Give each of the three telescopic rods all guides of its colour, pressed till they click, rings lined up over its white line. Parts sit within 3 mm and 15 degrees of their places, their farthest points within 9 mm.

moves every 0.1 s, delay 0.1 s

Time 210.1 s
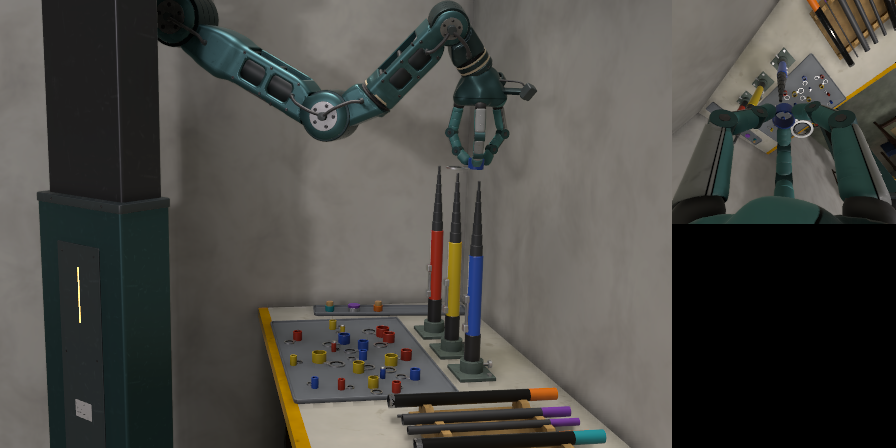C510 R561536633499600501409499458022t500480652i517510651m483510651e495517642

R500505500
hold
hold
hold
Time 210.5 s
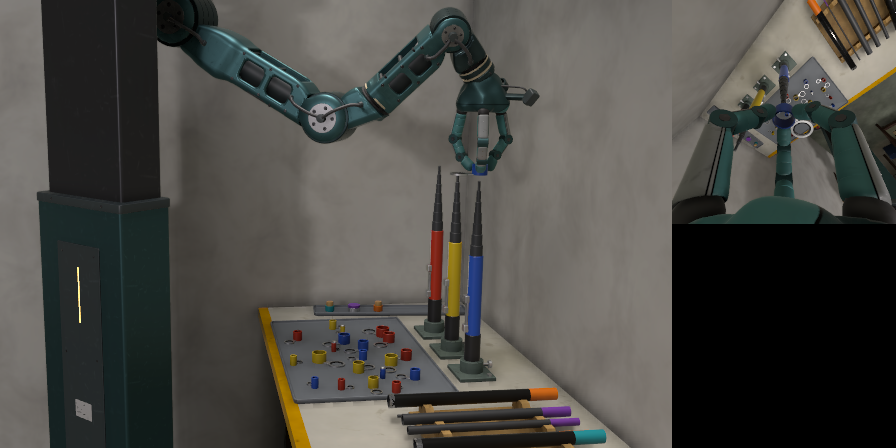C510 R562538633500600500409500459022t500480652i517510651m483510651e495519642

R500504500t500505498i495496498m506496497
R500509501t500503498i496497498m504497498
R500518501t500502499i498498499m503498499
R500526501i498498499m502498499
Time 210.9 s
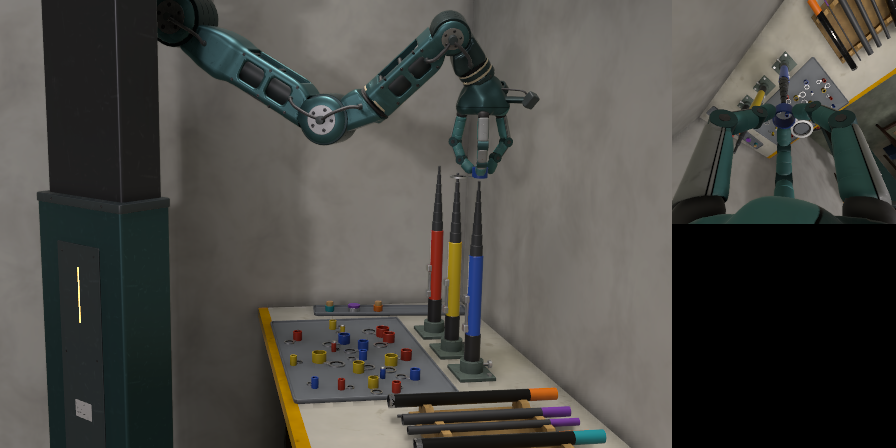C510 R562540633500600500409500459023t500480652i517510651m483510651e494520642

R500532500t500501499i499499499m502498499
R500535500i499499500m502498500
R500537500t500501500i499499500m501499500
R499536500501500500500i499499500
